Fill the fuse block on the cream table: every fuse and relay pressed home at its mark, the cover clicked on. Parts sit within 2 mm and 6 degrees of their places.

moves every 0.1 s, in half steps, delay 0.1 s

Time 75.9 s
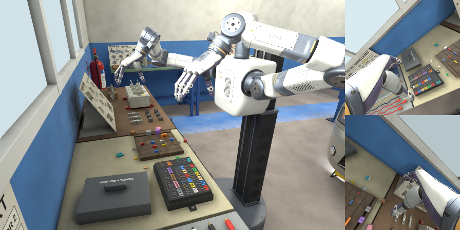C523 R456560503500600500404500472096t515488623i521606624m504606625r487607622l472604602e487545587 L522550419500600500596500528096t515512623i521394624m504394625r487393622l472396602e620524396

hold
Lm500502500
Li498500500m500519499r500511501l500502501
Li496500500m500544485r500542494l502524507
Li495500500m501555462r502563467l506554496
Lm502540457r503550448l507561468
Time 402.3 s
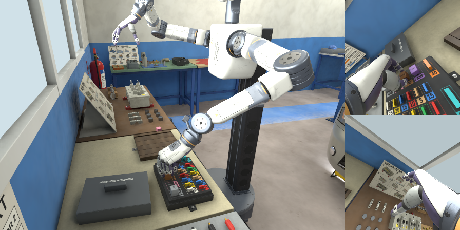C523 R445520548500600500402500482096t515488623i521606624m504606625r487607622l472604602e485505628 L499620410494600499596506529006t515467623i515436625m507455562r490457556l478459551e596531417

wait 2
Lt504470487i507534484
Lt501489497i502513497
Lt500501500i500499500
Lt500502500i500496500
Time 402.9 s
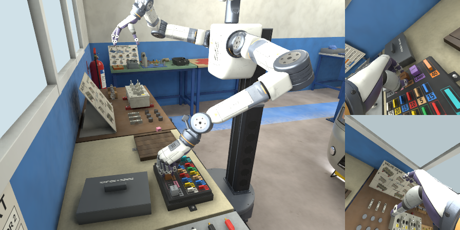C523 R445520548500600500402500482096t515488623i521606624m504606625r487607622l472604602e485505628 L499620410494600499596506529008t515469624i515436626m507455562r490457556l478459551e596531417

Lt500504499i500495499
Li500497500
Li500499500
Lt500502500m500501505r500501502l501502502
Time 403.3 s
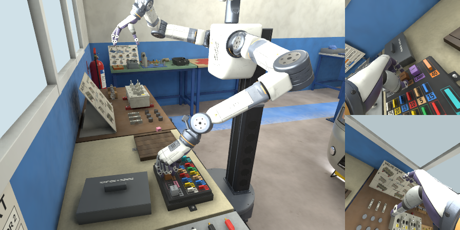C523 R445521548500600500402500482096t515488623i521606624m504606625r487607622l472604602e485505628 L499620410494600500596506528014t515472623i515432625m507455562r490457556l478459551e596531417

L500496500t500502501m500502507r500502506l500502505
L500480502m500501509r500501504l500502505
L500464508498498500500t501503501i500498500r500501502
L496460532496496499500m499499504r500502503
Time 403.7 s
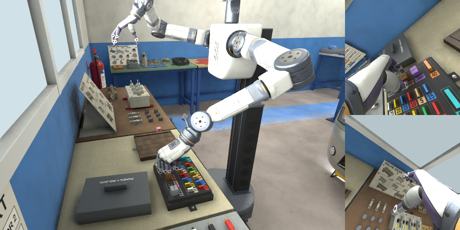C523 R445521548500600500402500482096t515488623i521606624m504606625r487607622l472604602e485505628 L499617411494600499596506529016t515475624i515431625m507457571r490459561l478461556e596528416

L494468560495494497500i500499500m499500502r500502504l501500502
L490484586493494494500m500500502
L486494602491492496500m500500501r500500502
L483500615491492496500l500500502e470564507
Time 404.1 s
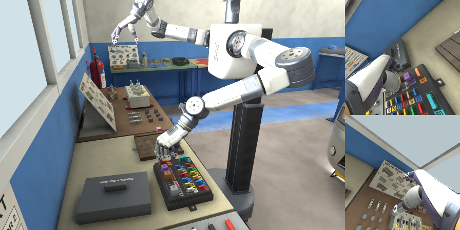C523 R445521548500600500402500482096t515488623i521606624m504606625r487607622l472604602e485505628 L497612426497600494594505533018t515476624i515430625m506457574r490461565l479461558e595531417

L483500621491492494500r500499501
L483500623489492493500r500499501
L485502624489490493500
L485502624489490493500
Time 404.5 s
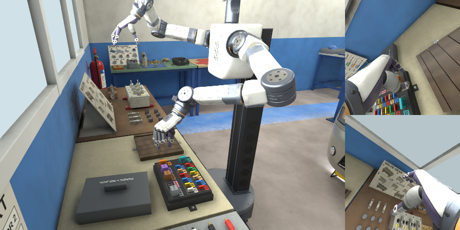C523 R445521548500600500402500482096t515488623i521606624m504606625r487607622l472604602e485505628 L494612451501599487592504539018t515476624i515430625m506457574r490460566l479461560e585550421

L484502626490492491500
L485502624490492491500e405594570
L485500624490490491500e398584582
L483500621489490493500e399574593
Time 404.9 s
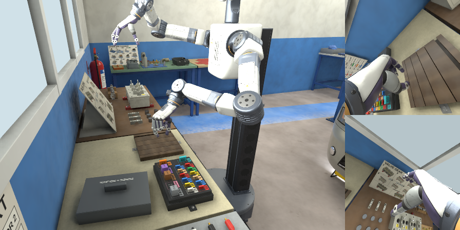C523 R445521548500600500402500482096t515488623i521606624m504606625r487607622l472604602e485505628 L491612477507598480589503545018t515476624i515430625m506457574r490460566l479461560e566571435

L485500616489492493500e407562597
L490500586493494494500e432538576
L493500554495496495500
L496502534
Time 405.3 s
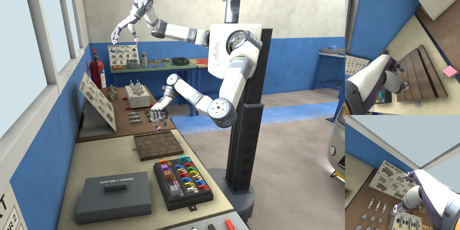C523 R445521548500600500402500482096t515488623i521606624m504606625r487607622l472604602e485505628 L489612495512596475587502549018t515476624i515430625m506457574r490460566l479461560e552580451

L496502532499498498500
L495500538e455482516
L495502540499498498500e414428490
L493508548495496497500e393410499
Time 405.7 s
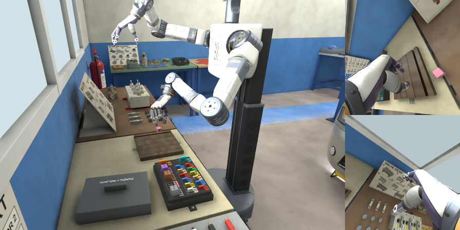C523 R445520548500600500402500482096t515488623i521606624m504606625r487607622l472604602e485505628 L489612503513596475587501550018t515476624i515430625m506457574r490460566l479461560e541575454

L491518555493494494500e398424531
L491528562495494495500e424458552
L493532554495494495500e452486554
L496532540e471498544
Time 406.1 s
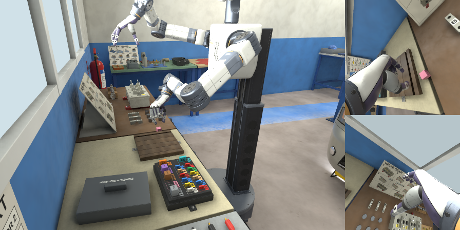C523 R445521548500600500402500482096t515488623i521606624m504606625r487607622l472604602e485505628 L487618515518594471584501554018t515476624i515430625m506457574r490460566l479461560e525565463

L498528526499498498500e484502531
L497518514
L498510508
hold
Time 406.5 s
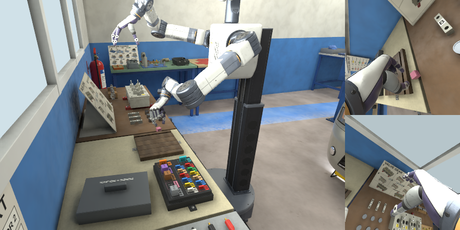C523 R445521548500600500402500482096t515488623i521606624m504606625r487607622l472604602e485505628 L487622518519593470584500554018t515476624i515430625m506457574r490460566l479461560e523565468

hold
hold
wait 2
L495518511479500485500e458470547
L489532520459500472500e427446598
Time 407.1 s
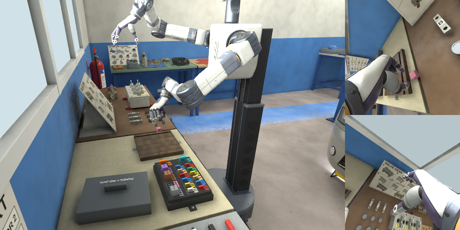C523 R445521548500600500402500482096t515488623i521606624m504606625r487607622l472604602e485505628 L487622519520593469584500554018t515476624i515430625m506457574r490460566l479461560e520564471

L482536522450500469500e431448623
L484534517457500473500e461472612
L492528508475500484500e485494570
L498520501491500494500e499506531
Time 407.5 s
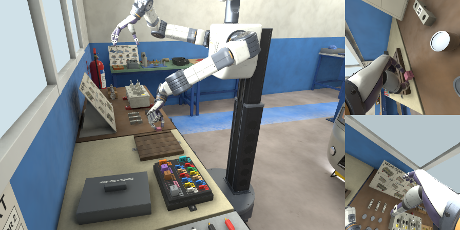C523 R445521549500600500402500482096t515488623i521606624m504606625r487607622l472604602e485505628 L484629522537573442584500554018t515476624i515430625m506457574r490460566l479461560e511557493

L502512499e501504506
Lt500496500i500505500
hold
Lt500496500i500505500
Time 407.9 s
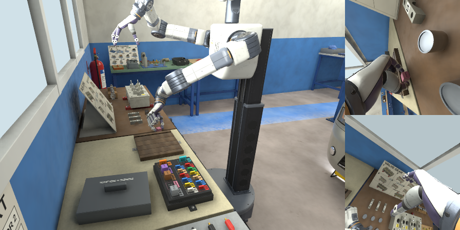C523 R445521548500600500402500482096t515488623i521606624m504606625r487607622l472604602e485505628 L485631521538572441584500554015t516475624i515432625m506457574r490460566l479461560e511558493

L500500500t499496500i500505500
Li500505500
Lt499496500i500505500
Lt501493498i501508497r500500499l500500499
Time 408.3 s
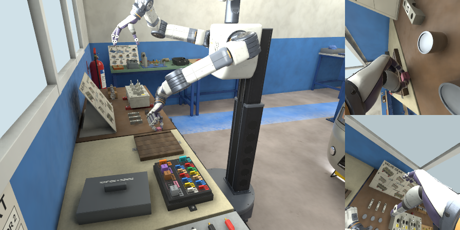C523 R445521548500600500402500482096t515488623i521606624m504606625r487607622l472604602e485505628 L485631521538572441584500554010t515472624i515437626m506457574r490460566l479461560e511558493

Lt502485495i503515494m500500497r500500497l501500498
Lt503478492i504521491l501500497
Lm500500497r500500497
Lm500500497r500500497l501500497
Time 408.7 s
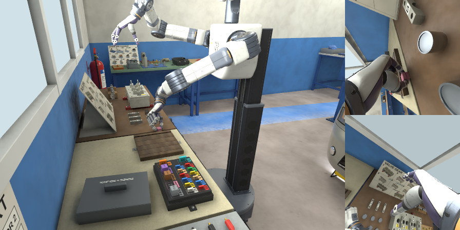C523 R445521548500600500402500482096t515488623i521606624m504606625r487607622l472604602e485505628 L485631521538572441584500554008t515470624i516439625m506457571r490460563l479461557e511558493

Lt502479493m500500497r500500497
Lm500500497r500500497l500499498
Lm500500497r500500497l500500498
L500492500502500500500
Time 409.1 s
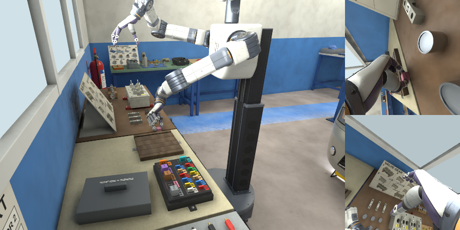C523 R445521548500600500402500482096t515488623i521606624m504606625r487607622l472604602e485505628 L485631521538572441584500554008t515470624i517439625m506456568r491460560l479461554e511558493

L500476498503500503500m500500497r499499498l500499498
L497458489513500507500
L492444475523498516500e496458423
L481446450535496525500t503478492m500499498r500499499l500499499e508450389
